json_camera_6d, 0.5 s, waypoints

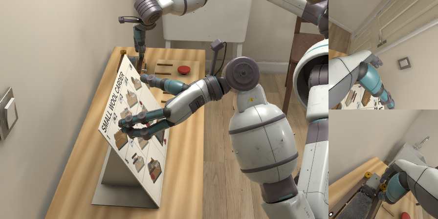R -96 -241 1841, -1 83 56, -12 -55 82, 31, tips 21 33 153, 34 84 154, 9 85 154. L -65 -19 1064, -92 -8 39, 30 -79 54, 119, tips 21 13 152, 30 -130 154, 6 -130 154. Base. Camera 923, 0 -83 -55
{"right": {"position": [-0.096, -0.241, 1.841], "rotation": [-0.993, 0.056, -0.105, -0.118, -0.553, 0.825], "gripper": 0.031, "thumb": [0.021, 0.033, 0.153], "index": [0.034, 0.084, 0.154], "middle": [0.009, 0.085, 0.154]}, "left": {"position": [-0.065, -0.019, 1.064], "rotation": [-0.267, -0.614, -0.743, 0.297, -0.786, 0.543], "gripper": 0.119, "thumb": [0.021, 0.013, 0.152], "index": [0.030, -0.130, 0.154], "middle": [0.006, -0.130, 0.154]}, "base": [0.000, 0.000, 0.000]}

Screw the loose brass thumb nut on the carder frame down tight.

{"right": {"position": [-0.108, -0.253, 1.857], "rotation": [-0.993, 0.061, -0.102, -0.119, -0.548, 0.828], "gripper": 0.038, "thumb": [0.022, 0.028, 0.153], "index": [0.034, 0.087, 0.155], "middle": [0.009, 0.087, 0.154]}, "left": {"position": [-0.064, -0.020, 1.064], "rotation": [-0.267, -0.614, -0.743, 0.297, -0.786, 0.543], "gripper": 0.119, "thumb": [0.021, 0.013, 0.152], "index": [0.030, -0.130, 0.154], "middle": [0.006, -0.130, 0.154]}, "base": [0.000, 0.000, -0.001]}
